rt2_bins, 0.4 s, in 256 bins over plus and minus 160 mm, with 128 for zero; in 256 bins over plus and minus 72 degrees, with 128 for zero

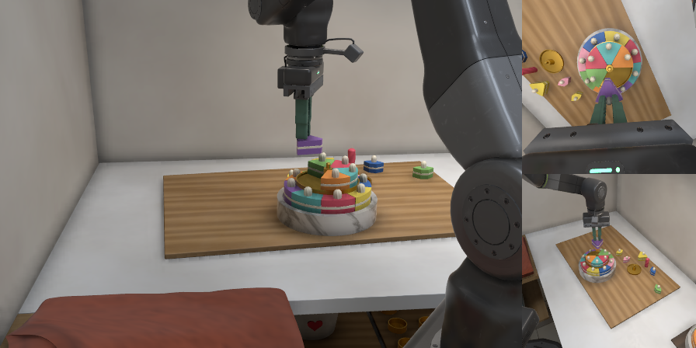R 513 -285 167, 0 0 -100, -33 94 0, 11. Base. Camera -46 599 462, 56 -76 -34, -80 -59 0

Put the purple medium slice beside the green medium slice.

0 126 129 126 128 128 124 255 128 128 128
